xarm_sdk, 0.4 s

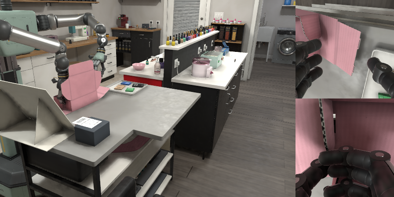R 560 -88 45, 0 -1 -100, -3 100 -1, 0, tips 0 -15 140, 23 -18 117, 0 -13 123, -23 -20 110. L 535 258 129, 7 -41 -91, 4 91 -41, 65, tips 0 42 145, 23 -41 146, 0 -41 146, -23 -40 147. Base. Camera 1582 -1079 588, -41 84 -36, 90 44 1
right.set_servo_cartesian([560.3, -87.7, 44.9, -179.4, 0.0, -178.4])
right.set_gripper_position(0)
right.move_thumb(0.0, -15.2, 140.4)
right.move_index(23.0, -18.1, 116.6)
right.move_middle(0.0, -13.2, 122.9)
right.move_ring(-23.0, -19.8, 110.4)
left.set_servo_cartesian([535.4, 257.7, 129.2, -155.6, 4.5, 179.6])
left.set_gripper_position(441)
left.move_thumb(0.0, 42.4, 144.8)
left.move_index(23.0, -40.6, 146.5)
left.move_middle(0.0, -40.7, 146.5)
left.move_ring(-23.0, -40.5, 146.7)
base.move(0.0, 0.0, 0.0)

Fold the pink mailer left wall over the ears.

right.set_servo_cartesian([554.9, -78.7, 35.6, -179.9, -0.2, -178.6])
right.move_thumb(0.0, -7.2, 136.9)
right.move_index(23.0, -10.2, 124.7)
right.move_middle(0.0, -15.2, 122.9)
right.move_ring(-23.0, -12.8, 119.4)
left.set_servo_cartesian([536.1, 257.6, 128.8, -155.6, 4.4, 179.6])
left.set_gripper_position(444)
left.move_thumb(0.0, 42.2, 144.8)
left.move_index(23.0, -40.7, 146.5)
left.move_middle(0.0, -41.0, 146.5)
left.move_ring(-23.0, -40.8, 146.7)
base.move(-0.1, -0.1, 0.0)
